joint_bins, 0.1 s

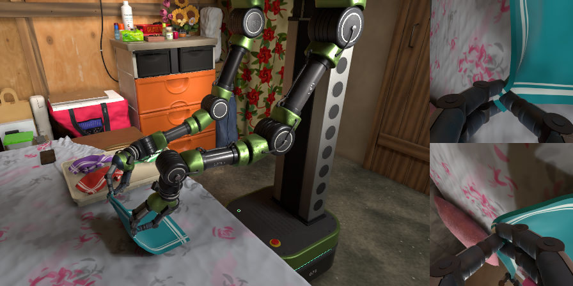R joints 3 18 59 114 -32 87, 737 -114 599, 58 57 -58, -71 0 -71, 0, tips 0 -5 145, 12 2 147, -12 4 147. L joints -4 27 66 11 -88 -6, 731 127 599, 68 -26 -68, -71 0 -71, 0, tips 0 6 145, 12 -4 147, -12 -2 147. Torso joints 398. Base. Camera 900 842 1192, -48 -77 -41, -85 53 0

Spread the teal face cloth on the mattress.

128 124 133 127 129 130 0 128 128 128 128 128 128 128 128 128 128 123 135 128 126 128 0 128 128 128 128 128 128 128 128 128 128 128 128 128
